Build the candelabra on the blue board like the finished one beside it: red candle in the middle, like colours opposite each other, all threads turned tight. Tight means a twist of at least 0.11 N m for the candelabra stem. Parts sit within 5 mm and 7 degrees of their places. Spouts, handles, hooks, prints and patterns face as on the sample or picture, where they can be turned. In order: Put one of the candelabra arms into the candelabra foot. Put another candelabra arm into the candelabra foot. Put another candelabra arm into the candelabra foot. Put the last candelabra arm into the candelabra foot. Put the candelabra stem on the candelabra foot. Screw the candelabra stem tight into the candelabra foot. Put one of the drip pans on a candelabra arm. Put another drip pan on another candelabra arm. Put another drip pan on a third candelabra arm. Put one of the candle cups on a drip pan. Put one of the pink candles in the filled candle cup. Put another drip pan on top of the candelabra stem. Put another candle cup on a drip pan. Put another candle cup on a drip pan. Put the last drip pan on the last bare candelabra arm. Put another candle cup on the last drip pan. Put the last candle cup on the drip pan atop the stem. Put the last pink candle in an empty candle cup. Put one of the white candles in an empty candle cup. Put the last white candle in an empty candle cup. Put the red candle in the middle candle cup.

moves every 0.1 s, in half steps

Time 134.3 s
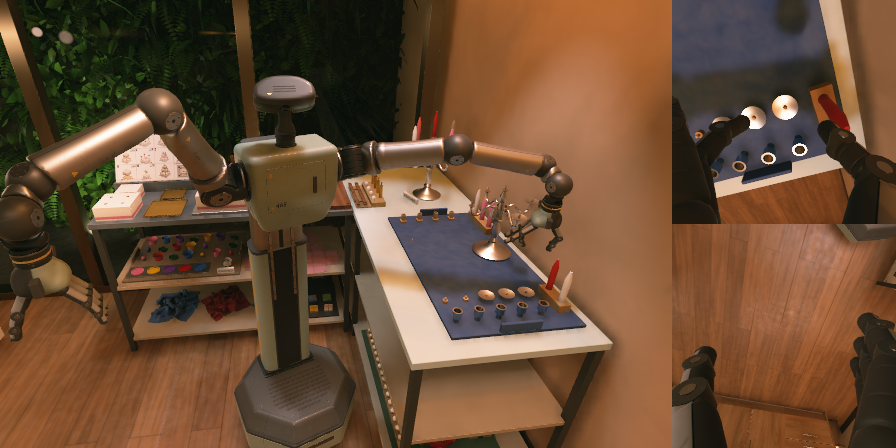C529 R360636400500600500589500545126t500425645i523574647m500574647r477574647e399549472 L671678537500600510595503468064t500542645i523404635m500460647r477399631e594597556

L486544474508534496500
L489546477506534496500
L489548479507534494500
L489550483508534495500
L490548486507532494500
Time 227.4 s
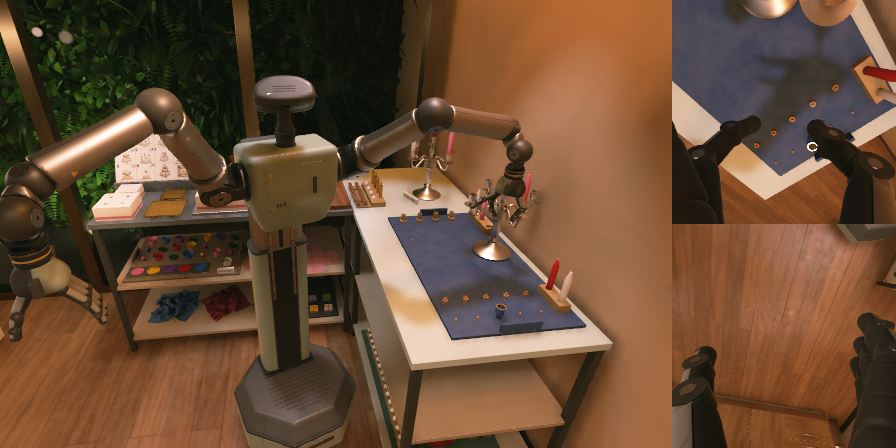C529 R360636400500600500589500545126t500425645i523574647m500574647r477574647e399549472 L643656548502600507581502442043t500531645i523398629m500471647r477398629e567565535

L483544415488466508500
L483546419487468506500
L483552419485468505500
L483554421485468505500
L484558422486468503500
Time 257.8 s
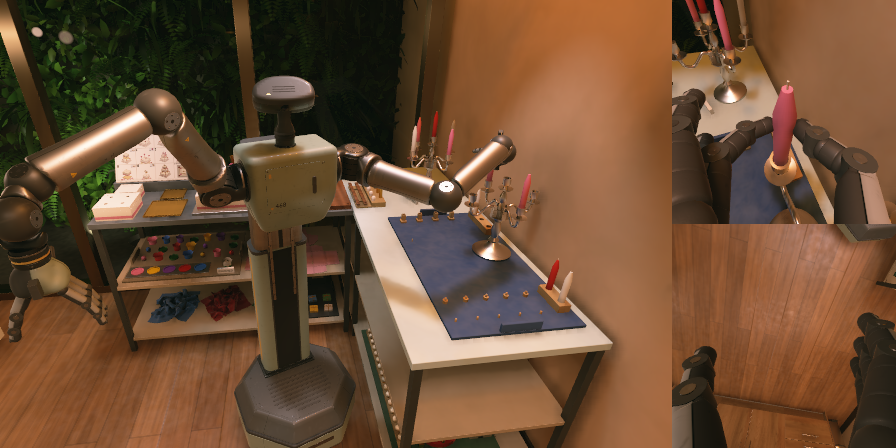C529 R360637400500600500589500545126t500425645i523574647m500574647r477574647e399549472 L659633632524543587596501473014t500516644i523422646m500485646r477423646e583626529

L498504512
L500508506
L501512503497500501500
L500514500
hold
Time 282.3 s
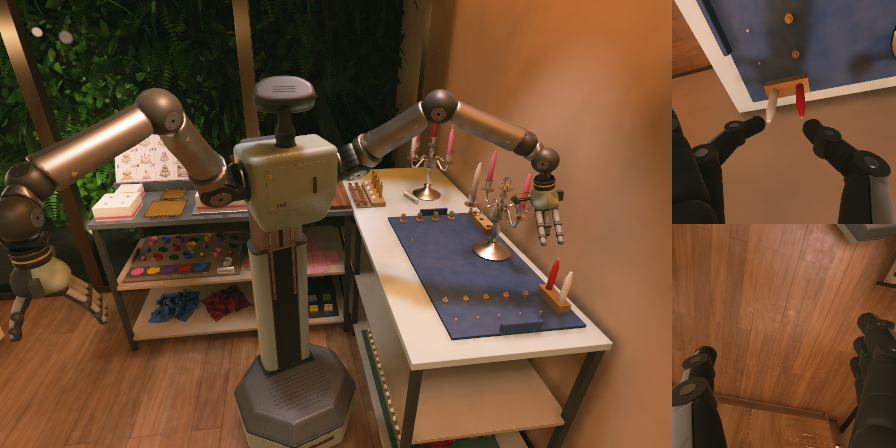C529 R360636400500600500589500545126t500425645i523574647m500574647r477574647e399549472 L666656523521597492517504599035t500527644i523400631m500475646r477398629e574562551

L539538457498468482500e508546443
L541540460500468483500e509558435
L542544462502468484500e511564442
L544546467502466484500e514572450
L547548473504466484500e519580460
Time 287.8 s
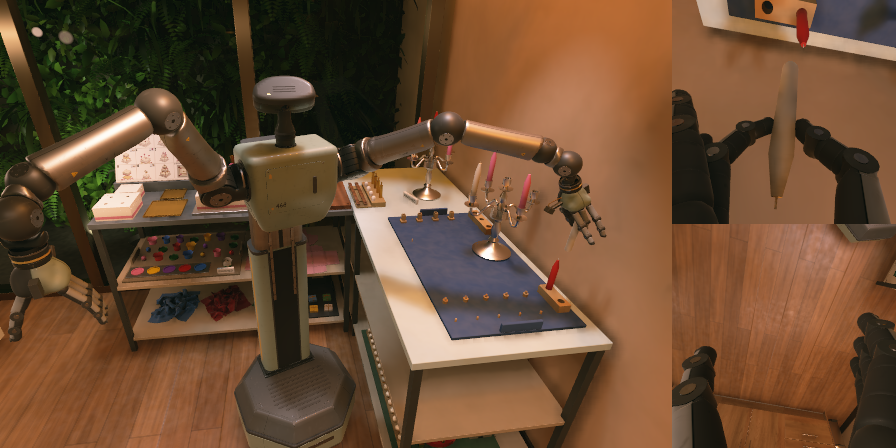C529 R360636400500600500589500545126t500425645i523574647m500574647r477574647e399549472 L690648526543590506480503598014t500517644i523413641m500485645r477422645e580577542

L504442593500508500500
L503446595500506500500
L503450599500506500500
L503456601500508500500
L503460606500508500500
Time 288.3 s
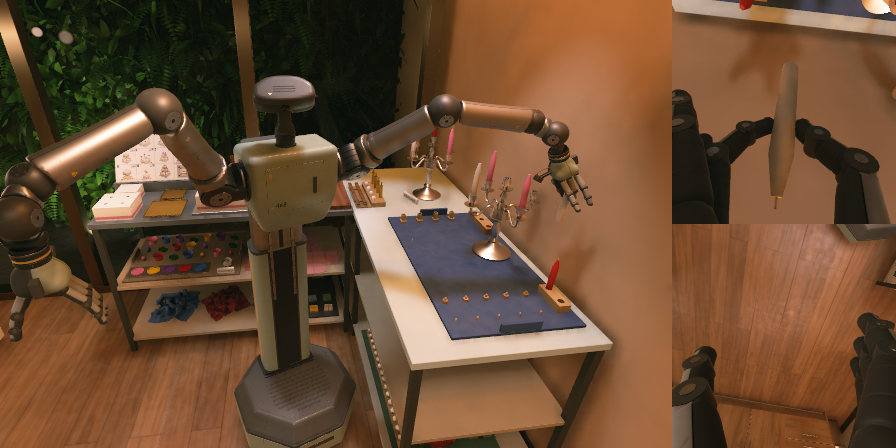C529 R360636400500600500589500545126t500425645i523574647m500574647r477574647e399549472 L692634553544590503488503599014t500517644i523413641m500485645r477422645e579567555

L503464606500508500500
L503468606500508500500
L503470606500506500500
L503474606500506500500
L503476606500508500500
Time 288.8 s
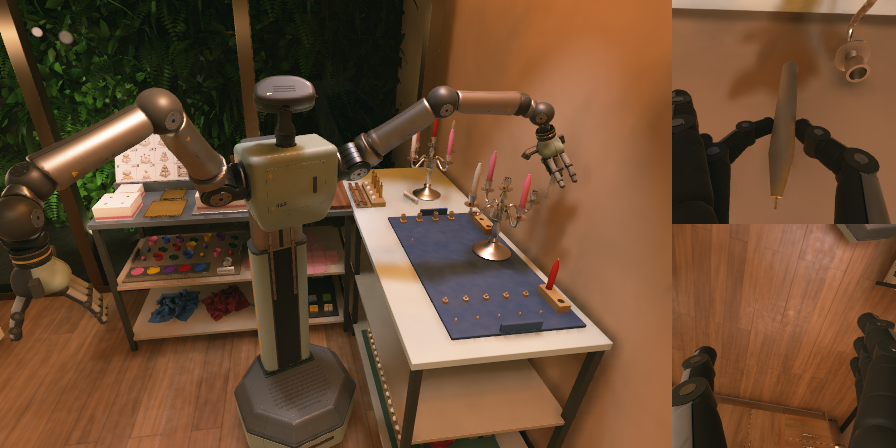C529 R360636400500600500589500545126t500425645i523574647m500574647r477574647e399549472 L694626582544590500494503600014t500517644i523413641m500485645r477422645e581564573

L503480608502508501500
L504486604500506500500
L504492587500504500500
L502500563
L499502532
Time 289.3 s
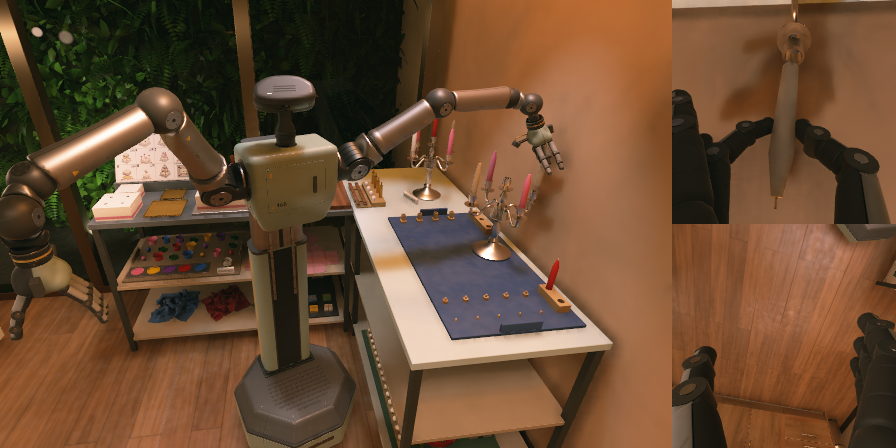C529 R360636400500600500589500545126t500425645i523574647m500574647r477574647e399549472 L696624605544590498499503600014t500517644i523413641m500485645r477422645e584568591

L498498512
hold
hold
hold
L493502502498500499500
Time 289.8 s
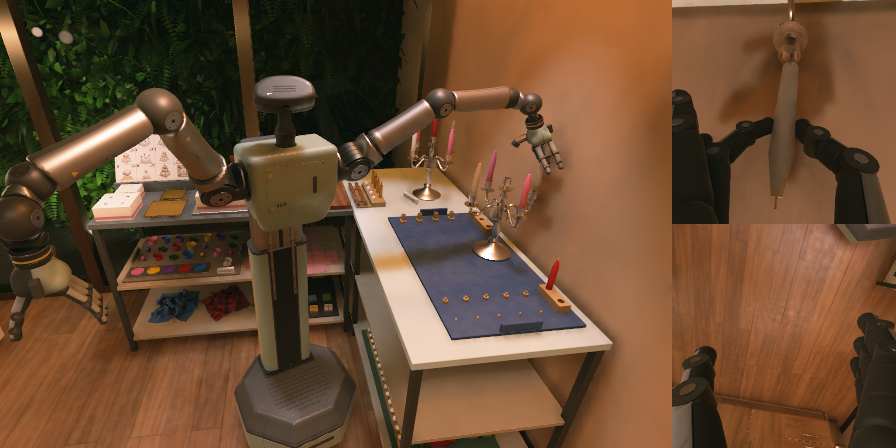C529 R360636400500600500589500545126t500425645i523574647m500574647r477574647e399549472 L696624605544590498498502600014t500517644i523413641m500485645r477422645e584569592

L491506501496500499500
L491512501496500499500
L494514500496500499500
L496516500
L497512501
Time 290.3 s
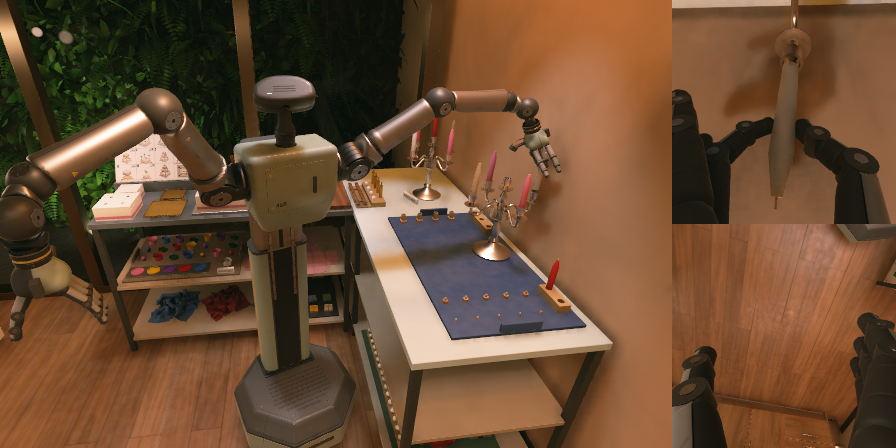C529 R360636400500600500589500545126t500425645i523574647m500574647r477574647e399549472 L695628605545589496499505600014t500517644i523413641m500485645r477422645e584568591

L497512503
L497512501
L497514501
L497516501
L495520502
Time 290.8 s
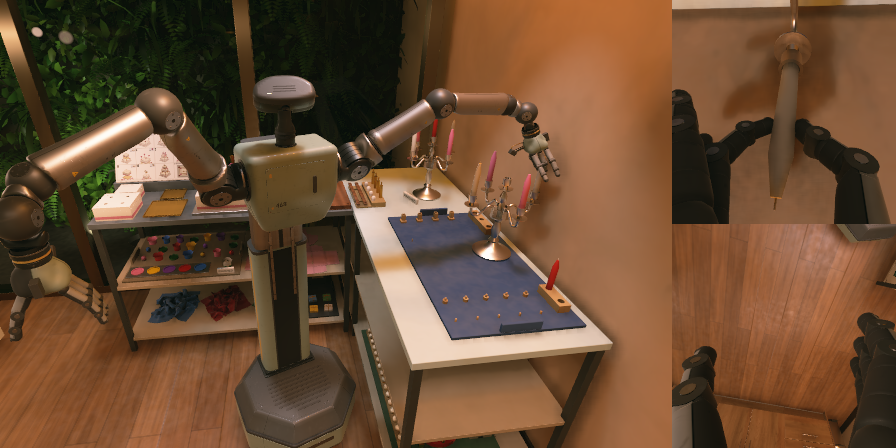C529 R360636400500600500589500545126t500425645i523574647m500574647r477574647e399549472 L695632605545589496499505600014t500517644i523413641m500485645r477422645e584569590

L495526502
L499530504
L500534504
L500530504
hold
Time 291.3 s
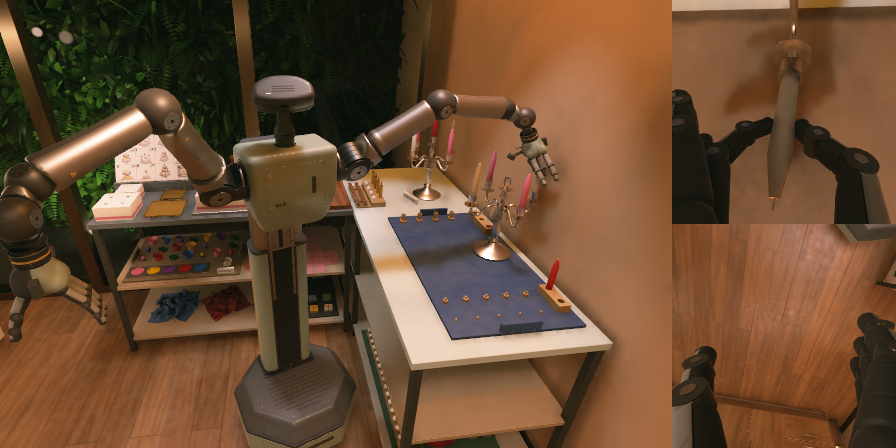C529 R360637400500600500589500545126t500425645i523574647m500574647r477574647e399549472 L695636605545589496499505600014t500516643i523413641m500485645r477422645e585569589

hold
hold
L499514504
L499516504
L499518504
hold
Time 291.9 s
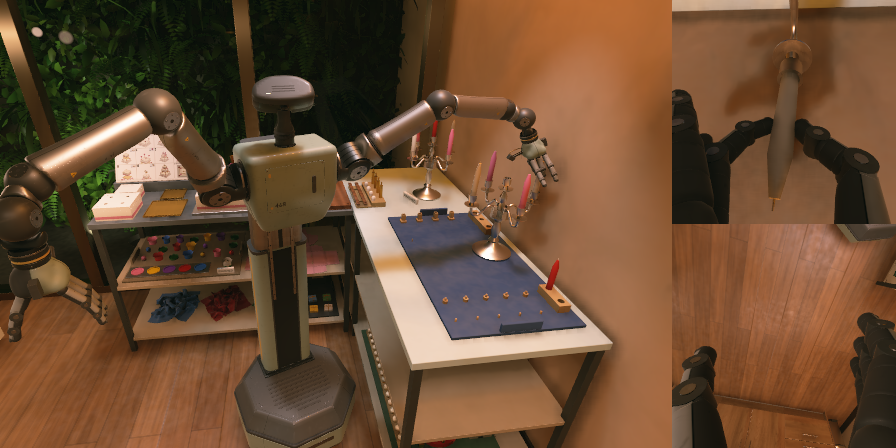C529 R360637400500600500589500545126t500425645i523574647m500574647r477574647e399549472 L695637605545589496499505600014t500516643i523413641m500485645r477422645e585570589

hold
hold
L500510504t500490496m500517493
L499504504t500501500i500499500m500501500
L499504504m500500501
Lm500499500
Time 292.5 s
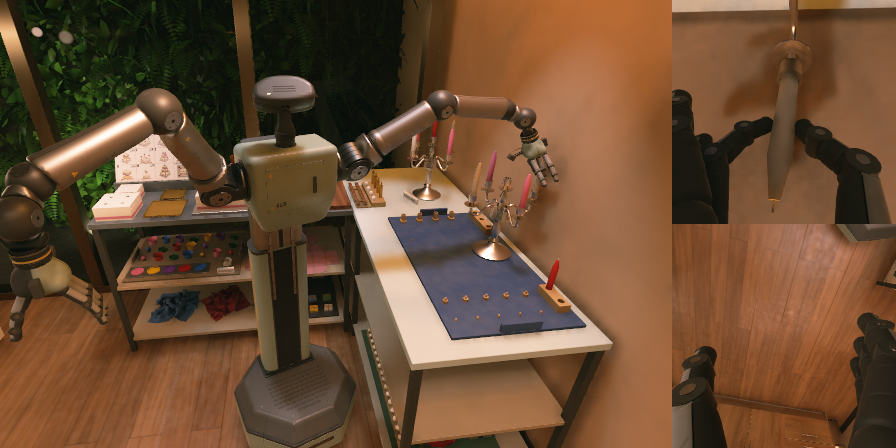C529 R360636400500600500589500545126t500425645i523574647m500574647r477574647e399549472 L695637605545589496499505600018t500518644i523413641m500482646r477422645e585570589

Lt500501500
L497496503i500501501m500500499
L497478501t500505500i500501501m500496499r500498499
L497460501t500509501i500493495m500493500r500488493
L497444501i500489492r500483491
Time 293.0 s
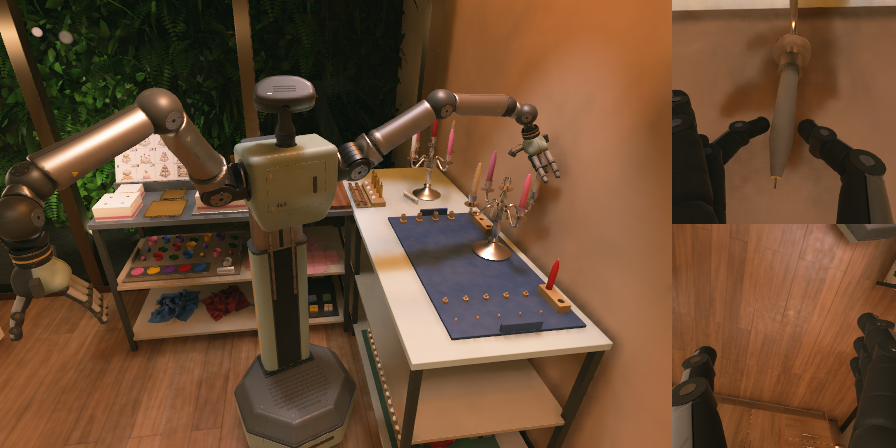C529 R360636400500600500589500545126t500425645i523574647m500574647r477574647e399549472 L695632605544590496499505600029t500524644i523410640m500478646r477415642e585569590

L497436501t500505501i500491494m500496501r500484490
L497432501r500488491
L496436499i500495495r500496496
L496444483i500494494r500495496
L494454464i500494495e497494484
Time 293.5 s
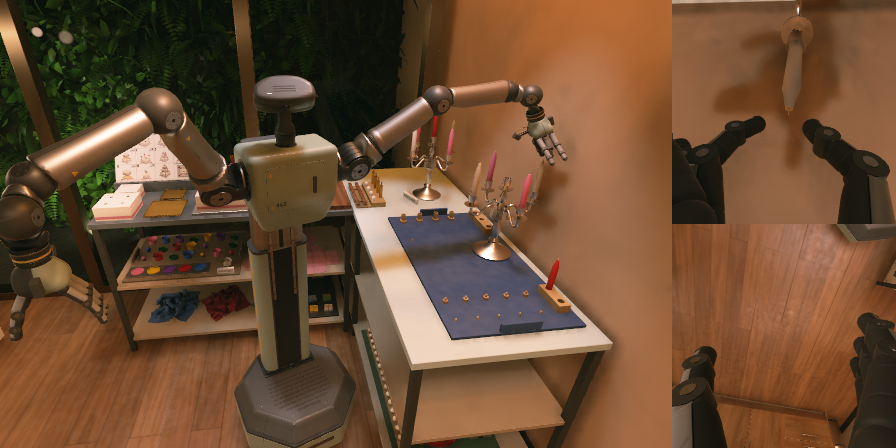C529 R360636400500600500589500545126t500425645i523574647m500574647r477574647e399549472 L695616603544589496498506600034t500527645i523400631m500475646r477404635e583567593

L490474434500496500500r500497497
L488496412502492501500r500496496
L488514401503492499500r500496496
L488526401501492498500r500498498
L487534408500492500500
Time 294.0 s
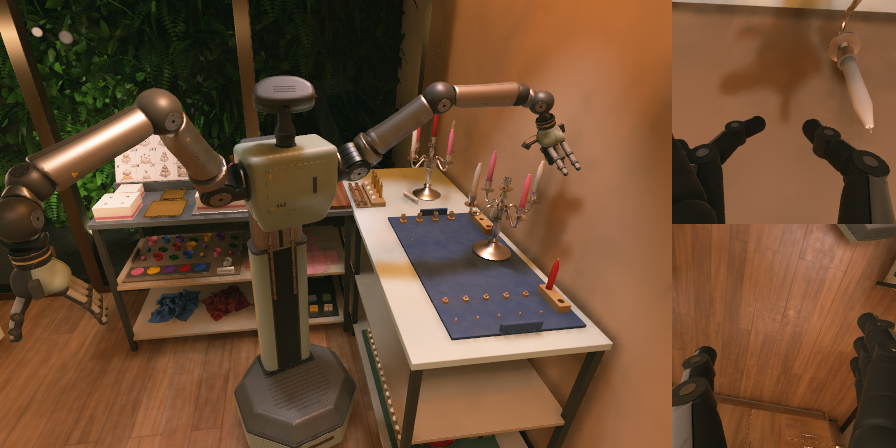C529 R360637400500600500589500545126t500425645i523574647m500574647r477574647e399549472 L693619578545589500492504600034t500527645i523397629m500475646r477404635e579561576

L489540410500492500500
L489546415500492500500r500496497
L489552415500492500500r500495496
L490558419500492500500
L491562422500492500500r500496496
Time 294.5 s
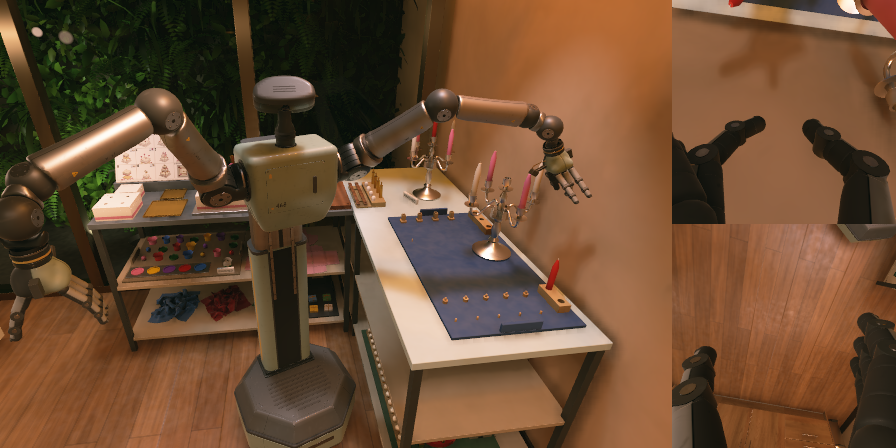C529 R360636400500600500589500545126t500425645i523574647m500574647r477574647e399549472 L690634554544590504484504599034t500527645i523397629m500475646r477401632e577563557

L492566424500492500500r500496497
L492570431500492500500
L491576437500492500500
L491584443502492501500
L495588451500492500500
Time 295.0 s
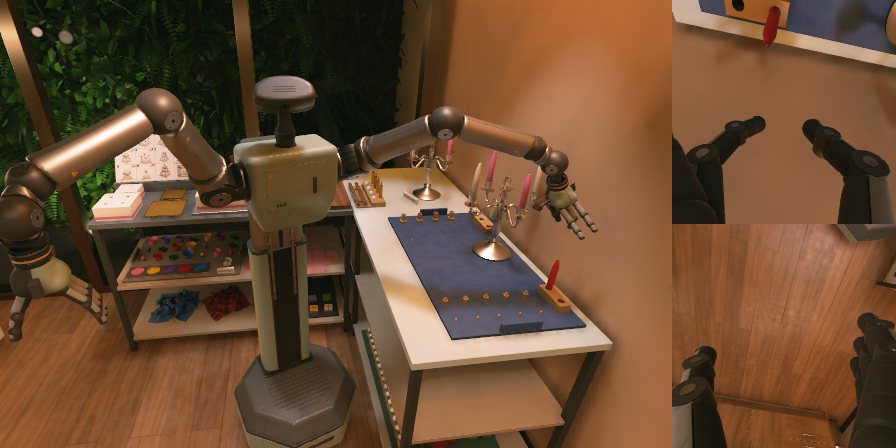C529 R360636400500600500589500545126t500425645i523574647m500574647r477574647e399549472 L688656535543590508476503597034t500527645i523397629m500475646r477398629e578573544

L496590458500492500500
L497590469500492500500
L497588480500494500500
L497566490
L497544497
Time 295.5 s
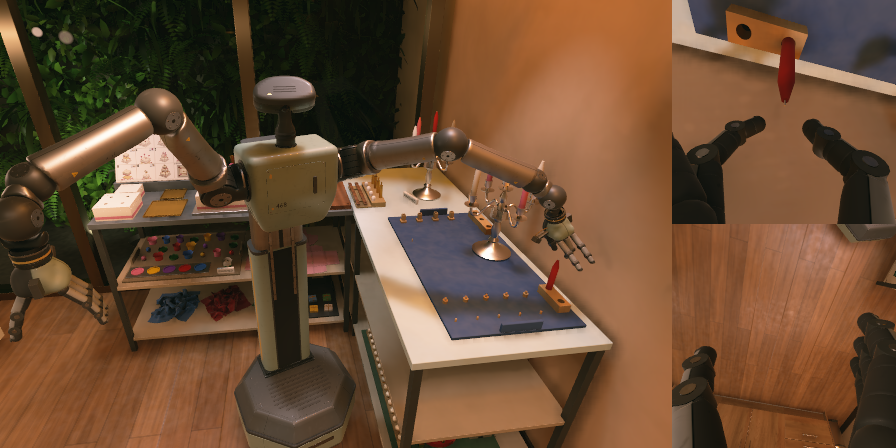C529 R360636400500600500589500545126t500425645i523574647m500574647r477574647e399549472 L688678529542590511470502596034t500527645i523397629m500475646r477398629e582587537

L497518503
L497504503
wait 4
L499498502
hold
L499500502
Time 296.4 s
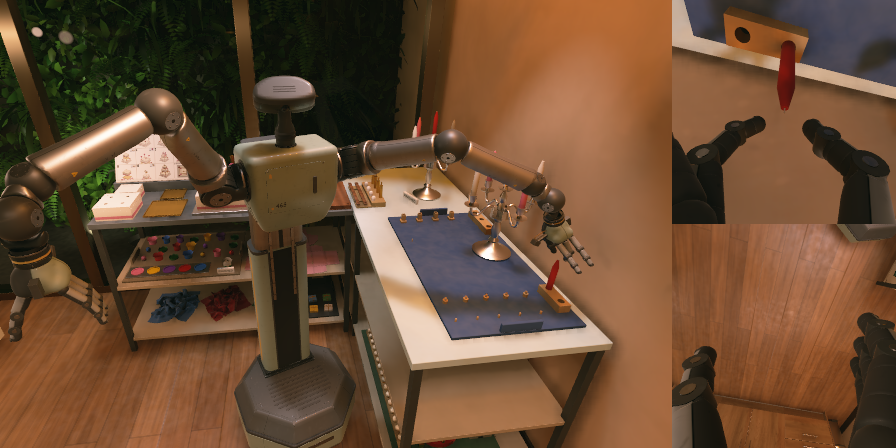C529 R360636400500600500589500545126t500425645i523574647m500574647r477574647e399549472 L688680529542590511471503596034t500527645i523397629m500475646r477398629e583588537

hold
hold
hold
L497514501
L498532499
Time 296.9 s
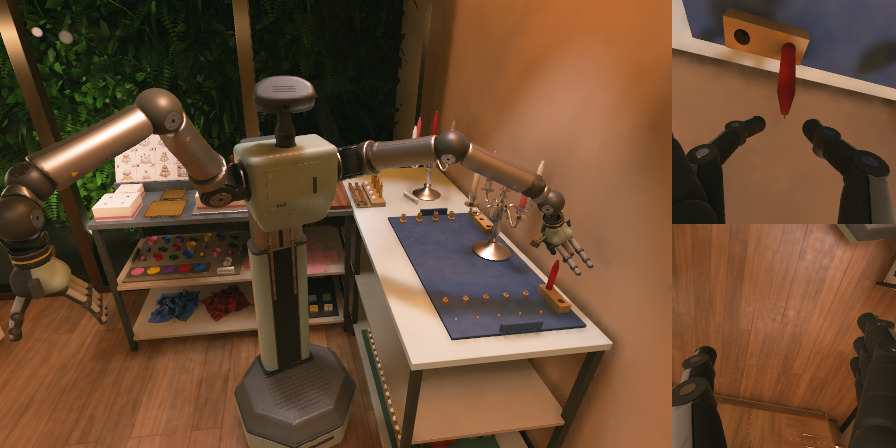C529 R360636400500600500589500545126t500425645i523574647m500574647r477574647e399549472 L687683529542590511471503596034t500527645i523397629m500475646r477397629e583589537

L500542500501498498500
L501542498
L498540499500500500500
L497534501
L497528501
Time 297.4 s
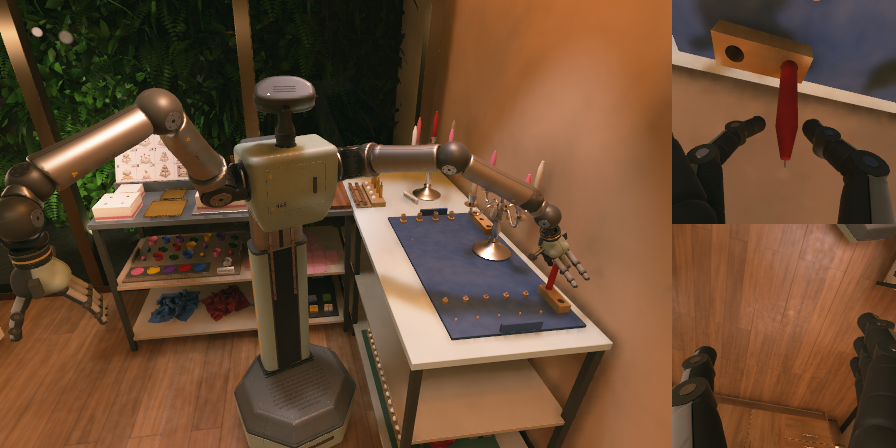C529 R360636400500600500589500545126t500425645i523574647m500574647r477574647e399549472 L688694528542590511470502595034t500527645i523397629m500475646r477397629e585597536

L497526501t500499500m500501500
L499522502t500495500m500505500
L499518502t500492500m500508500
L497508501t500489500m500511500
L497502501t500498499m500503499
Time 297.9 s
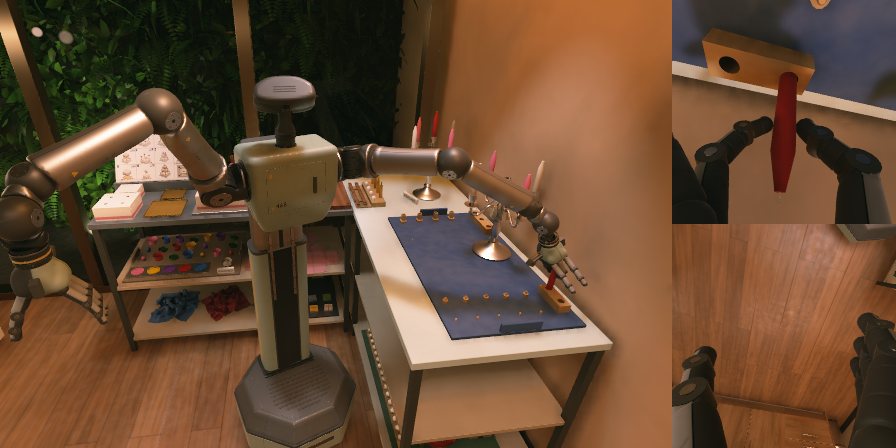C529 R360636400500600500589500545126t500425645i523574647m500574647r477574647e399549472 L688699528543590511470502595019t500519645i523397629m500483647r477397629e586601536

Lt500491497i500503503m500514495r500504503
Lt500483493i500506505m500525488r500506505
Lt500478490i500506505m500532483r500506505
Li500506505m500530484r500506505
Li500506505m500530484r500506505
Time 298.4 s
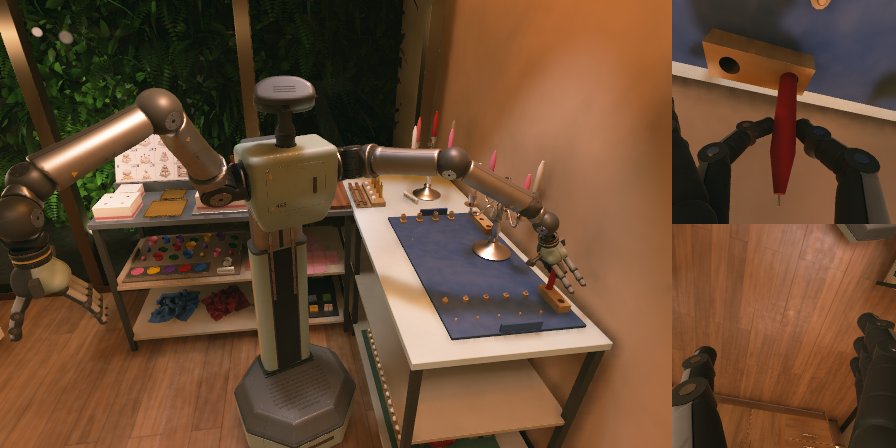C529 R360636400500600500589500545126t500425645i523574647m500574647r477574647e399549472 L688699528543590511470502595014t500517644i523404635m500485645r477405635e586601536

Lt500479491i500506505r500507505
L497494501i500506504r500507504
L497480501i500504503r500506504
L497464501i500503502m500531484r500506504
L497456501i500503502r500507504
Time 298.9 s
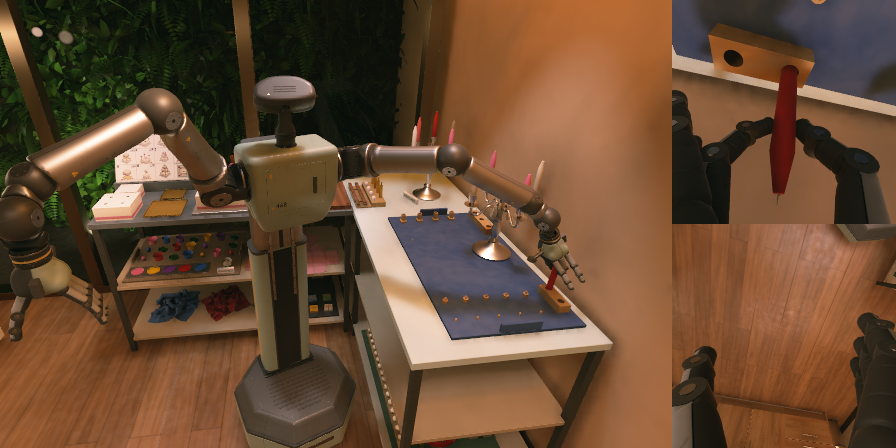C529 R360636400500600500589500545126t500425645i523574647m500574647r477574647e399549472 L688694528543590511470503595014t500517644i523411640m500485646r477414642e585599536

L500452504i500501501r500503502
L513446511
L526438521r500501500
L531428537r500499499
L527418547r500500499
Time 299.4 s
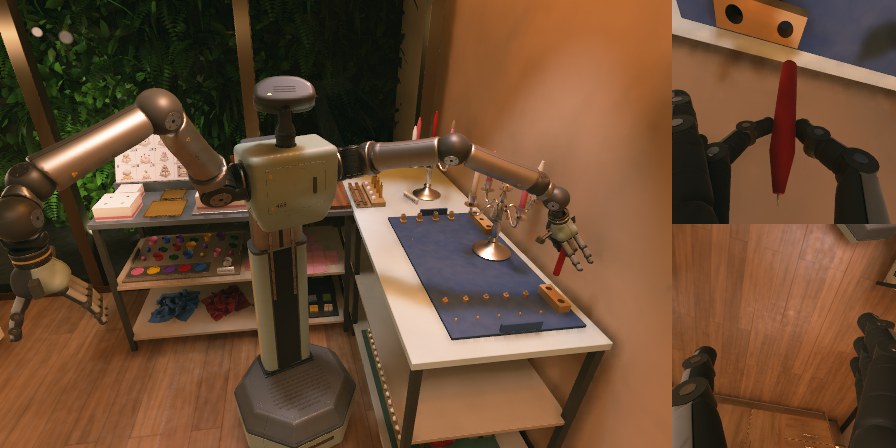C529 R360636400500600500589500545126t500425645i523574647m500574647r477574647e399549472 L694678534543590511470502595014t500517644i523412641m500485646r477417643e586592541

L516414555r500502501
L506410558
L498414563500498500500r500504502
L493416564500496500500e491458524
L488418566500488500500
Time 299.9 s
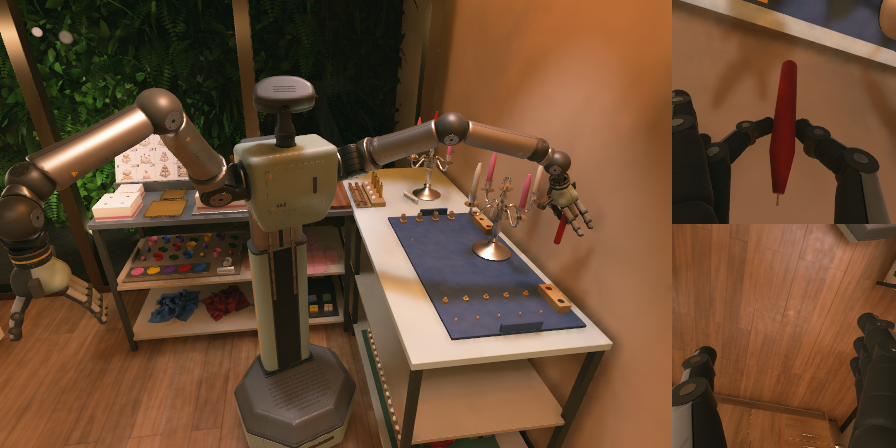C529 R360636400500600500589500545126t500425645i523574647m500574647r477574647e399549472 L695654550543590512468503595014t500517644i523413641m500485646r477421645e585579550

L484420565500482500500
L479422567500478500500
L477422568500478500500
L475426567502478501500
L472426571502478501500
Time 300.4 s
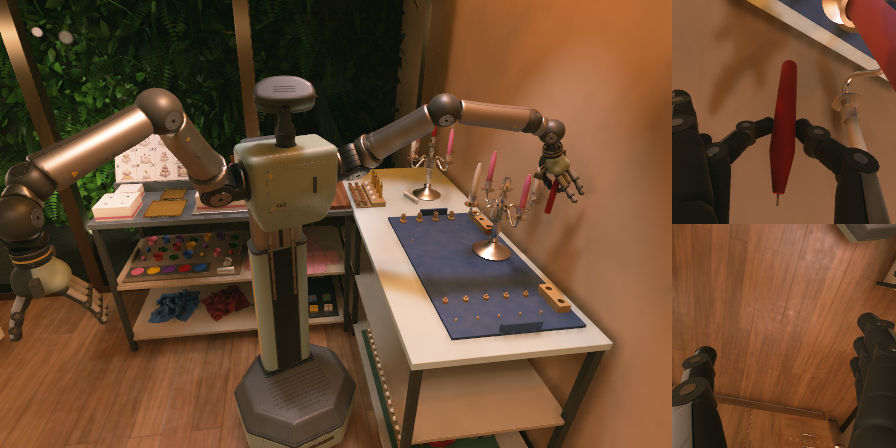C529 R360636400500600500589500545126t500425645i523574647m500574647r477574647e399549472 L690633568539590520449503586014t500517644i523413641m500485646r477421645e579566556

L467430571500476500500
L463430570500476500500
L461432571500478500500
L458438572500478500500
L452442572500478500500
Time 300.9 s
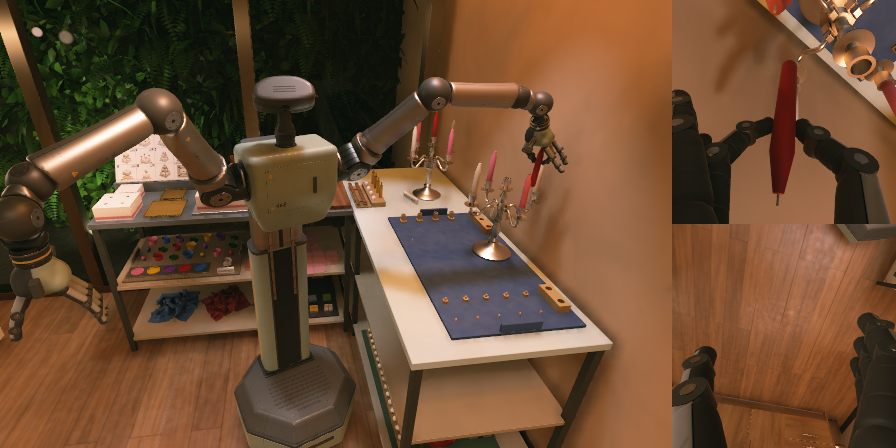C529 R360636400500600500589500545126t500425645i523574647m500574647r477574647e399549472 L680615588534590528432503573014t500517644i523413641m500485646r477421645e572556562

L446448571500478500500
L439462565501480503500
L439480554501482503500
L452498531500488500500
L466512511
